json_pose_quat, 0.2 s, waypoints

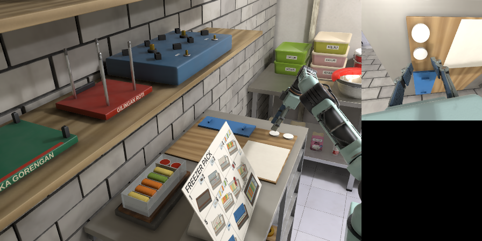R 465 -543 71, 39 10 -92, -26 97 0, 59. Base. Camera 169 881 825, 45 -77 -46, -87 -48 -5
{"arm": {"position": [0.465, -0.543, 0.071], "rotation": [0.204, -0.129, 0.970, 0.026], "gripper": 0.059}, "base": [0.000, 0.000, 0.000]}

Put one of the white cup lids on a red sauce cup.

{"arm": {"position": [0.466, -0.543, 0.053], "rotation": [0.205, -0.129, 0.970, 0.025]}}
